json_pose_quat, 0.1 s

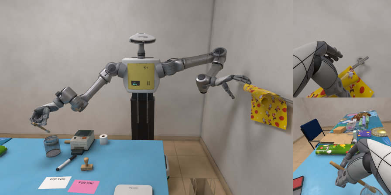R 675 -523 232, 70 -1 -71, 0 -100 0, 0, tips 18 40 122, 19 63 123, 7 49 68, -11 47 60. L 499 610 395, 41 70 -58, -29 -50 -82, 104, tips 9 10 133, 25 -112 135, 6 -113 135, -11 -113 131. Camera 1478 88 635, -96 -3 -28, -3 100 0
{"right": {"position": [0.675, -0.523, 0.232], "rotation": [0.003, 0.925, -0.001, 0.380], "gripper": 0.000, "thumb": [0.018, 0.040, 0.122], "index": [0.019, 0.063, 0.123], "middle": [0.007, 0.049, 0.068], "ring": [-0.011, 0.047, 0.060]}, "left": {"position": [0.499, 0.610, 0.395], "rotation": [0.443, -0.857, 0.232, -0.121], "gripper": 0.104, "thumb": [0.009, 0.010, 0.133], "index": [0.025, -0.112, 0.135], "middle": [0.006, -0.113, 0.135], "ring": [-0.011, -0.113, 0.131]}}

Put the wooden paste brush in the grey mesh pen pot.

{"right": {"position": [0.651, -0.518, 0.235], "rotation": [0.001, 0.875, -0.002, 0.483], "thumb": [0.017, 0.047, 0.120], "index": [0.020, 0.056, 0.120], "middle": [0.007, 0.048, 0.068]}, "left": {"rotation": [0.444, -0.857, 0.232, -0.120], "middle": [0.006, -0.112, 0.135]}}
